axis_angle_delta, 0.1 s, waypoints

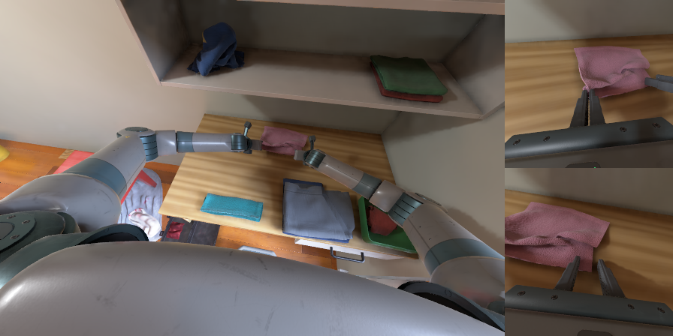R 734 -161 818, 67 7 -74, 6 -100 -4, 42. L 719 81 855, 61 -28 -74, -16 -96 24, 4. Base. Head 10 58. Camera 123 12 1583, 52 9 -85, 17 -98 0

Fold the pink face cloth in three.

right position: 0.0 0.1 -0.4; rotation: -0.51 0.32 0.80 0.6; gripper: 3.5
left position: 0.1 0.0 0.0; gripper: 0.6
base: -0.1 0.0 0.0
head: -0.2 -0.1
